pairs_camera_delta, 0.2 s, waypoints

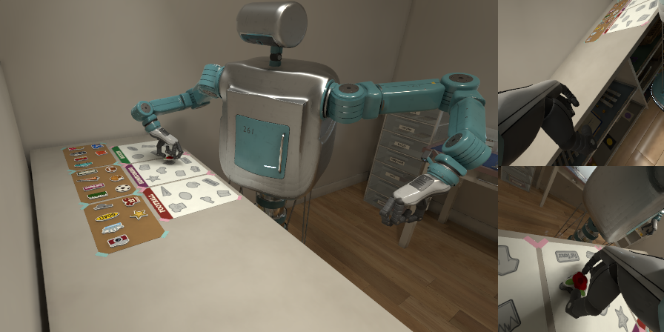R -333 -29 1262, -7 91 41, 96 17 -21, 23, tips 17 20 107, 17 71 108, 6 45 62. L 360 143 719, -7 91 42, 94 -8 33, 28, tips 16 -17 107, 16 -76 107, 6 -44 75. Base. Camera 535, 7 -91 -41

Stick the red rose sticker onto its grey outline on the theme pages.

R: position x=+0 y=+7 z=+2 rotation rx=+0.0 ry=-0.5 rz=-0.2 grip=-15 thumb thumb_x=+0 thumb_y=+9 thumb_z=-3 index index_x=+1 index_y=-10 index_z=-3 middle middle_x=+0 middle_y=+0 middle_z=+0 | L: grip=+1 thumb thumb_x=+0 thumb_y=+0 thumb_z=-1 index index_x=+0 index_y=+0 index_z=+0 middle middle_x=+0 middle_y=+0 middle_z=+0 | base forward=+0 left=+0 turn_left=+0.0
